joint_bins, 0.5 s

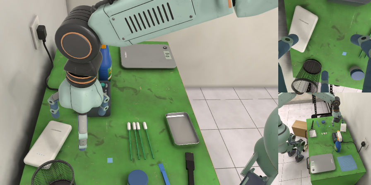R joints 54 46 66 8 56 -170, 366 -534 102, 3 -11 -99, -39 92 -11, 112, tips 0 -64 146, 55 32 146, -55 32 147. Torso joints 157. Camera 583 -224 554, -61 -41 -68, -63 77 9

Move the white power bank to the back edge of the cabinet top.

done
